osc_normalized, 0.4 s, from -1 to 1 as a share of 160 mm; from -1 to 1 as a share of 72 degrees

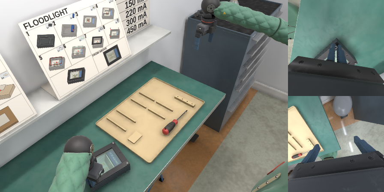R 759 -410 235, 0 0 -100, 0 -100 0, 110. L 585 449 69, 0 0 -100, 89 45 0, 8. Camera 150 557 863, 56 -48 -68, -67 -75 -2

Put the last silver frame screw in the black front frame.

[0.001, 0.006, 0.001, 0.000, 0.000, 0.000, -1.00, 0.008, 0.015, 0.019, 0.000, 0.000, 0.000, 0.88]
